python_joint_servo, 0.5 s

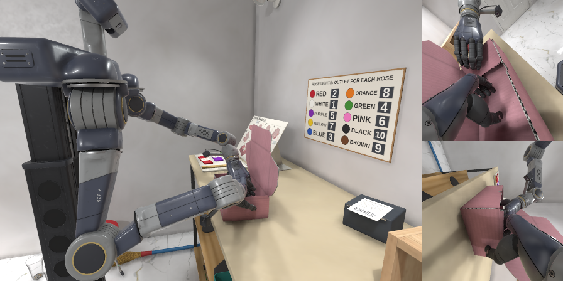R joints 88 17 -88 103 69 -61 -113, 482 -119 55, 74 18 -65, -10 98 16, 29, tips 16 30 123, 21 75 125, 4 71 125, -12 71 122, -28 73 109. L joints 34 64 -95 81 89 -50 -49, 478 19 18, 9 -1 -100, -5 100 -1, 47, tips 15 -16 124, 21 -78 126, 4 -78 125, -13 -78 121, -27 -80 109. Torso joints 566. Base. Camera 229 -733 414, 19 96 -21, 98 -20 -2
right.servo_j([1.531, 0.290, -1.541, 1.791, 1.207, -1.071, -1.975])
right.gripper.move(0.029)
right.move_thumb(0.016, 0.030, 0.123)
right.move_index(0.021, 0.075, 0.125)
right.move_middle(0.004, 0.071, 0.125)
right.move_ring(-0.012, 0.071, 0.122)
right.move_little(-0.028, 0.073, 0.109)
left.servo_j([0.589, 1.119, -1.653, 1.420, 1.549, -0.881, -0.850])
left.gripper.move(0.047)
left.move_thumb(0.015, -0.016, 0.124)
left.move_index(0.021, -0.078, 0.126)
left.move_middle(0.004, -0.078, 0.125)
left.move_ring(-0.013, -0.078, 0.121)
left.move_little(-0.027, -0.080, 0.109)
torso.move(0.566)
base.move(0.000, 0.000, 0.000)

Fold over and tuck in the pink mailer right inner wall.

right.servo_j([1.172, 0.474, -1.362, 1.794, 1.047, -1.156, -1.433])
right.gripper.move(0.000)
right.move_thumb(0.018, 0.045, 0.118)
right.move_index(0.020, 0.061, 0.123)
right.move_middle(0.004, 0.062, 0.124)
right.move_ring(-0.012, 0.065, 0.122)
right.move_little(-0.028, 0.067, 0.109)
left.servo_j([0.583, 1.109, -1.672, 1.400, 1.532, -0.879, -0.855])
left.gripper.move(0.033)
left.move_thumb(0.018, -0.021, 0.123)
left.move_index(0.022, -0.069, 0.125)
left.move_little(-0.028, -0.080, 0.110)
torso.move(0.565)
